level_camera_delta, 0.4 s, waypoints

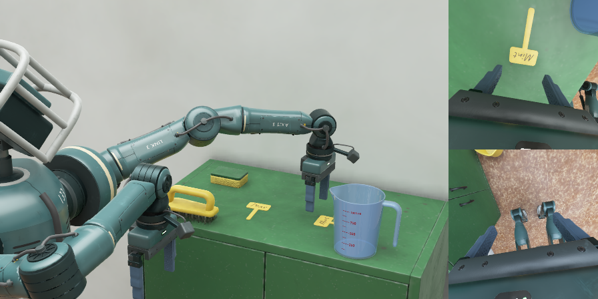R -132 751 1286, 0 100 0, -43 0 -90, 110. L 243 790 1751, -1 100 -1, -49 -1 -87, 80. Camera 1747, 0 35 94, 100 -1 0

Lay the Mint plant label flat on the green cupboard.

R500500500 L509502502500493500500
